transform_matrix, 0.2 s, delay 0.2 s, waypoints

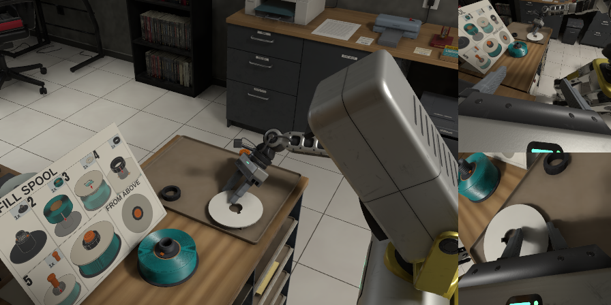R 503 -412 826, 44 56 -70, 67 -72 -16, 49. L 346 276 1072, 17 -88 -44, -98 -10 -18, 110. Base. Camera 143 504 1675, 30 -76 -58, -92 -38 2
right matrix: 0.595 0.671 0.441 0.503 0.398 -0.724 0.564 -0.412 0.698 -0.160 -0.698 0.826; gripper: 0.049
left matrix: -0.116 -0.978 0.171 0.346 -0.459 -0.100 -0.883 0.276 0.881 -0.181 -0.438 1.072; gripper: 0.110
base: 0.000 0.000 0.000

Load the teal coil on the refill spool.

right matrix: 0.591 0.673 0.445 0.496 0.400 -0.724 0.562 -0.394 0.700 -0.154 -0.697 0.856; gripper: 0.039
left matrix: -0.116 -0.978 0.171 0.346 -0.459 -0.100 -0.883 0.275 0.881 -0.181 -0.438 1.072
